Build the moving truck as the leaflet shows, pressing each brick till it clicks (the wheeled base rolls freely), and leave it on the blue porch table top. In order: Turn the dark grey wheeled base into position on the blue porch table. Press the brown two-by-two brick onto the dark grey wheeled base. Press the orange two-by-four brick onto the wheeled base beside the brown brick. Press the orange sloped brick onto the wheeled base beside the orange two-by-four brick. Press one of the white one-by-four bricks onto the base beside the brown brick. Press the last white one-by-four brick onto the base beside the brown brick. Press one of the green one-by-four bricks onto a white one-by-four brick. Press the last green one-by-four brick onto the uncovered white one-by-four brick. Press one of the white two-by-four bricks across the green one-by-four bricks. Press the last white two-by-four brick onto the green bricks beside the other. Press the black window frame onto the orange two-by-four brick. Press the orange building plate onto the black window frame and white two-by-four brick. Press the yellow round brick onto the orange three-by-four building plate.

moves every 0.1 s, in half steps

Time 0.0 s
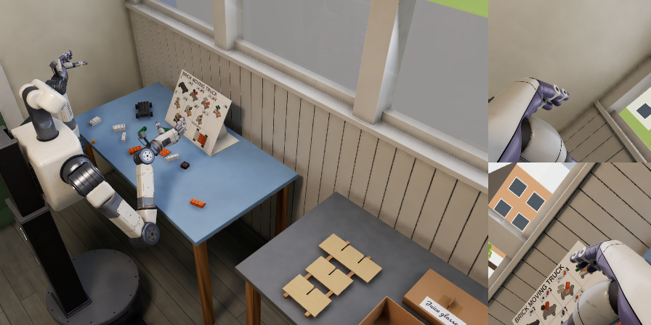C541 R415784655493492599599488506096t515488623i521606624m504606625r487607622l472604602e397845543 L295748739562498578578515439096t515512623i521394624m504394625r487393622l472396602e286837677

hold
R509496494502502500500 L508506511496502503500
R524490485504506501500 L522514529493504507500
R540484474504512501500 L540526552487510517500
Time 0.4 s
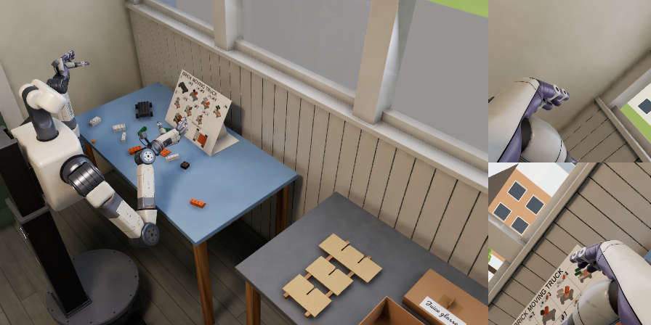C541 R418783653496490599599489503096t515488623i521606624m504606625r487607622l472604602e397845542 L298750742564502577576516437096t515512623i521394624m504394625r487393622l472396602e285836678

R551480468506514501500 L558538571482514526500
R560476460508518501500e508496486 L572550582478518533500e476480525
R565474454509520502500 L581558585476520537500e473476527
R571472444509522502500 L586566582477522543500e471472530
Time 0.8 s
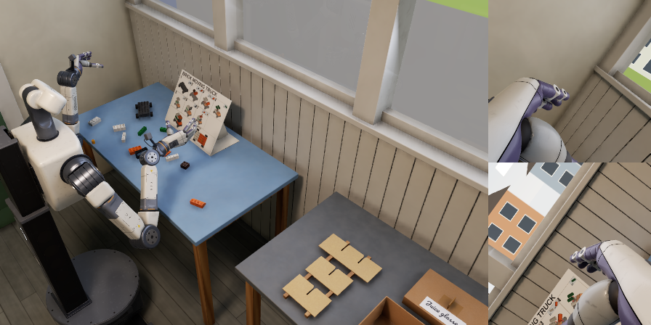C541 R430778645508485599599490491096t515488623i521606624m504606625r487607622l472604602e398844540 L312761757569528567563522426096t515512623i521394624m504394625r487393622l472396602e282833682

R572472438511522502500 L587574577478524547500
R574474429511524502500 L588580569479528551500
R575474423511526502500e498500476 L589586563482532554500
R574474415510528500500e499498474 L585592555484536558500
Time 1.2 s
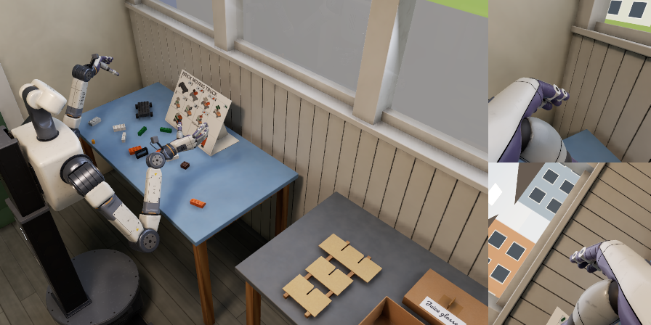C541 R445773631523479595596492475096t515488623i521606624m504606625r487607622l472604602e398844535 L329778770565559548539529412096t515512623i521394624m504394625r487393622l472396602e278827688

R573474409510528500500e497498472 L582600548485540562500
R568478404510528500500e493500471 L574598539489544563500
R565478401510528500500e493500471 L569598530494548564500
R559482400510530500500e491500471 L559594522497552564500
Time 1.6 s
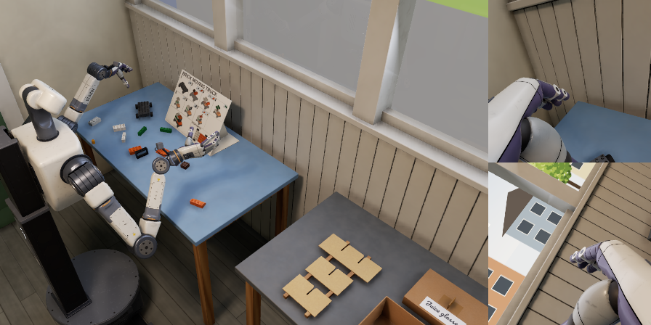C541 R459768612540473587590494457096t515488623i521606624m504606625r487607622l472604602e397843529 L343798776544585527498531405096t515512623i521394624m504394625r487393622l472396602e275819694

R554480398510530500500e489500472 L550590515499554561500
R548484398510528500500e485500472 L541586513503556558500
R540486399508526499500e485502474 L534580508506560554500
R535488402508526499500e483502475 L527572505507562552500
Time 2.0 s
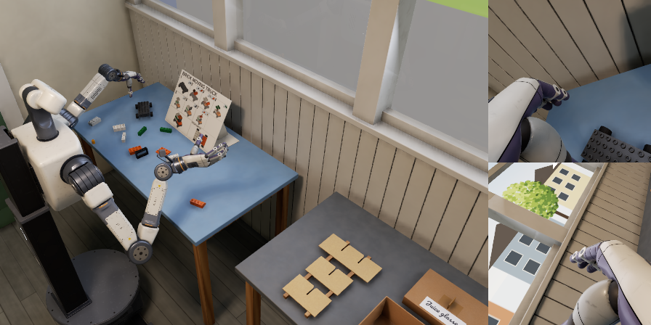C541 R468765592555468577581497441096t515488623i521606624m504606625r487607622l472604602e395843523 L349815778517597517452523415096t515512623i521394624m504394625r487393622l472396602e276813699

R530488407506524499500 L523564502511564549500
R525490414506522499500 L518558501514566544500
R518492421506520499500 L516554501517568539500
R514494432504518499500e488504488 L515544503519566535500
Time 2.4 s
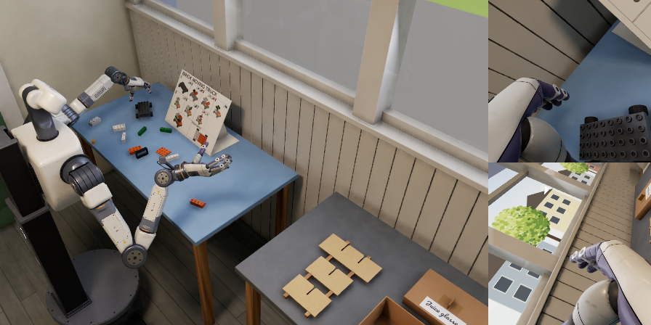C541 R473763575565465567571498430096t515488623i521606624m504606625r487607622l472604602e391844519 L352826778496597524416510447096t515512623i521394624m504394625r487393622l472396602e277808701

R510494441504516499500e491500485 L513536504518560529500
R507496458 L510526500517548523500
R502498479502506500500 L506516501513536516500
L504508501508522509500
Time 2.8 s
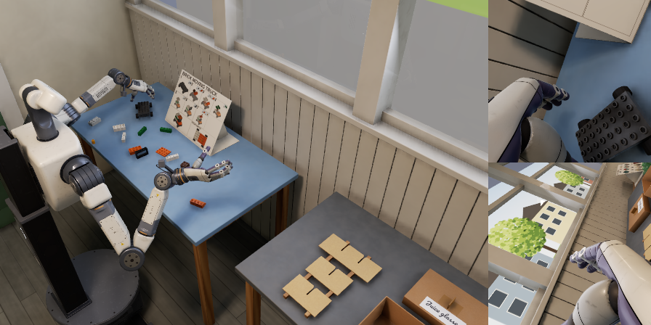C541 R474762567569464563567499426096t515488623i521606624m504606625r487607622l472604602e390843516 L354831779491593536403501475096t515512623i521394624m504394625r487393622l472396602e279806702

L502504502
hold
L500500500500500500500
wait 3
Li499500500m500508500r500503501
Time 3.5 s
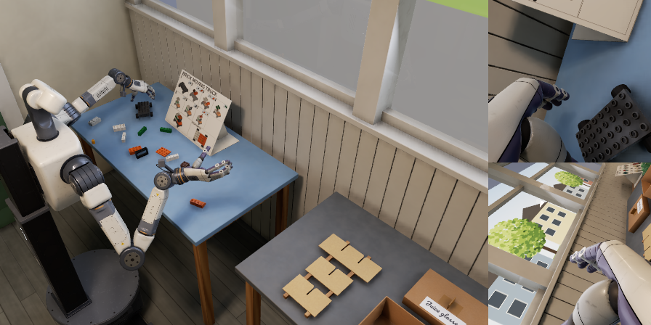C541 R474762568569464562567499425096t515488623i521606624m504606625r487607622l472604602e390844517 L354831779491593536403500477096t515512623i521394624m504394625r487393622l472396602e279806702

Li497500500m500530494r500525500l501510505
Li495500500m501553474r501555484l504540505
Li495500500m502551453r502559458l507562483
Lm502530457r502538446l506552457
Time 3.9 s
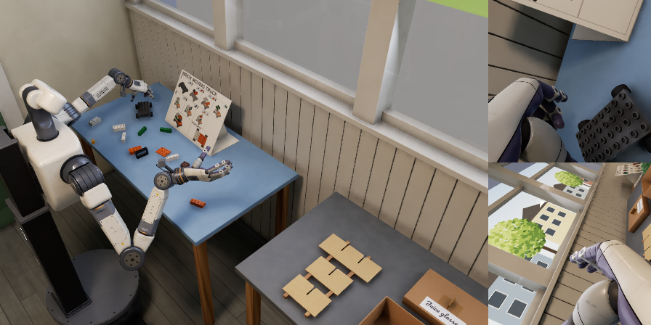C541 R474762568569464562567499425096t515488623i521606624m504606625r487607622l472604602e390844517 L354831779491593536403500477076t515512623i516395624m505447600r488448605l476437606e279806702

Lr502513462l503524456
Ll500502473
Lr500499497l500500493
Lr500500499l501500498
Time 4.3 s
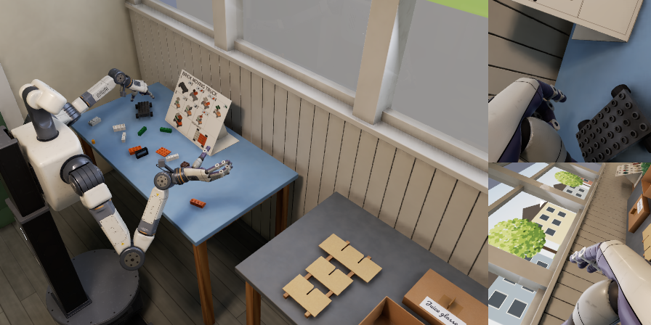C541 R474762568569464562567499425096t515488623i521606624m504606625r487607622l472604602e390844517 L354831779491593536403500477072t515512623i515395624m506457575r490460567l479462562e279806702

Ll501500498
Lr500500499l500500498
Ll500500499
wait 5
L499514496500502500500t500490502i500516502
L499528494t500488502
L499544492500502500500t500487501i500508501
